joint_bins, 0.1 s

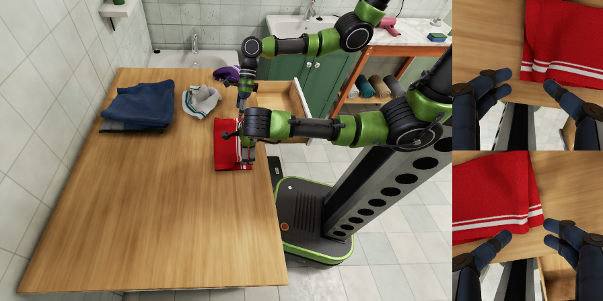R joints -17 11 74 41 -79 88, 507 -15 922, 7 2 -100, 20 -98 -1, 40, tips 0 -29 146, 12 28 147, -12 28 146. L joints 9 -7 95 39 -79 99, 436 207 921, 0 0 -100, 39 -92 0, 40, tips 0 29 145, 12 -28 146, -12 -28 147. Torso joints 833. Base. Camera 380 705 1564, 15 -60 -78, -96 -28 3

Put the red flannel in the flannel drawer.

125 130 125 127 128 129 63 128 128 128 128 128 128 128 128 128 130 129 128 128 127 127 54 128 128 128 128 128 128 128 128 128 128 128 128 128
